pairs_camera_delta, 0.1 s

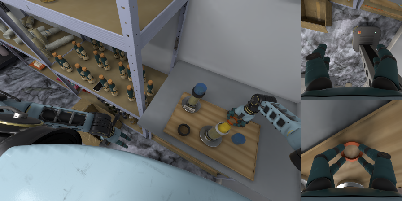R 507 117 741, 0 50 86, 54 73 -42, 31, tips 19 -24 131, 19 24 131, -19 24 131, -19 -24 130. L -181 199 631, 0 51 86, 95 27 -16, 112, tips 19 66 131, 19 -66 131, -19 -66 131, -19 66 131. Base. Camera 727, 0 -50 -86

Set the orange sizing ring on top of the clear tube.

R: position x=-1 y=-2 z=-4 rotation rx=+0.0 ry=-0.1 rz=+0.0 grip=-15 thumb thumb_x=-1 thumb_y=+12 thumb_z=-4 index index_x=+0 index_y=-18 index_z=-6 middle middle_x=+0 middle_y=-19 middle_z=-7 ring ring_x=+0 ring_y=+18 ring_z=-6 | L: position x=+0 y=+0 z=+0 | base forward=+0 left=+0 turn_left=+0.0
